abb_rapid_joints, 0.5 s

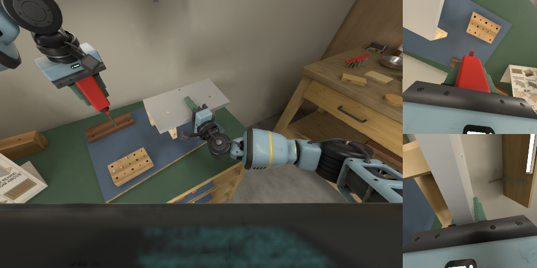R joints 70 23 -91 101 -46 -51 -163, 542 49 232, 84 52 16, -14 -9 99, 18. L joints 114 54 -87 106 93 -101 -81, 452 297 326, 14 8 -99, -72 69 -5, 42. Torso joints 512. Base. Head 0 50. Camera 99 -1 582, 64 0 -77, 0 -100 0
T_ROB_R: MoveAbsJ [70.1,22.6,-91.3,100.8,-46.5,-51.2,-163.4], vmax, fine, tool0;
T_ROB_R: g_MoveTo 17.9;
T_ROB_L: MoveAbsJ [113.9,54.2,-87.0,106.3,93.3,-100.7,-81.5], vmax, fine, tool0;
T_ROB_L: g_MoveTo 41.8;
Set_torso [511.7];
Set_base [0.0,0.0,0.0];
Set_head [-0.1,50.0];

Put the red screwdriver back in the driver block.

T_ROB_R: MoveAbsJ [69.7,22.5,-91.1,100.4,-47.9,-51.2,-162.5], vmax, fine, tool0;
T_ROB_R: g_MoveTo 0.5;
T_ROB_L: MoveAbsJ [113.8,54.2,-87.1,106.3,93.3,-100.7,-81.4], vmax, fine, tool0;
T_ROB_L: g_MoveTo 32.0;
Set_base [-48.5,79.6,-7.9];
